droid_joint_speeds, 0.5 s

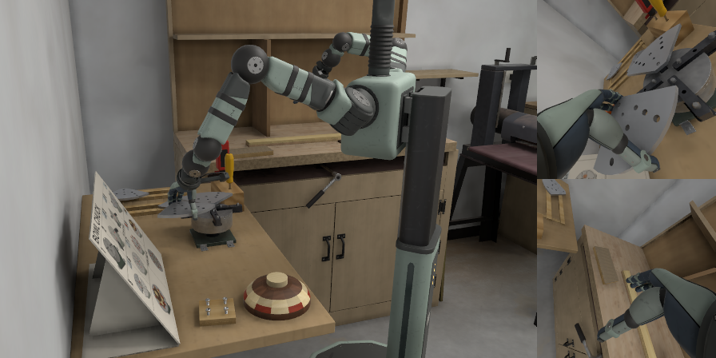R joints 170 69 37 130 77 1 -28, 420 -343 325, 0 -2 -100, 99 -17 0, 81, tips 13 -10 103, 18 89 104, 3 90 105, -11 90 102. L joints 130 36 -30 98 -43 -8 -64, 475 403 126, 6 -4 -100, -86 51 -7, 81, tips 14 19 98, 18 -98 99, 4 -98 101, -10 -93 100. Torso joints 820. Base. Camera -307 1466 654, 42 -85 -32, -90 -44 1

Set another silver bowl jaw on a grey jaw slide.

[-0.01, -0.01, 0.00, 0.00, -0.01, 0.00, 0.00, 0.00, 0.000, 0.000, 0.000, 0.000, 0.000, 0.000, 0.000, 0.000, 0.000, 0.000, 0.000, 0.000, 0.00, 0.00, 0.00, -0.01, 0.00, 0.00, 0.00, 0.00, 0.000, 0.000, 0.000, 0.000, 0.000, 0.000, 0.000, 0.000, 0.000, 0.000, 0.000, 0.000, 0.000, 0.000, 0.000, 0.000]
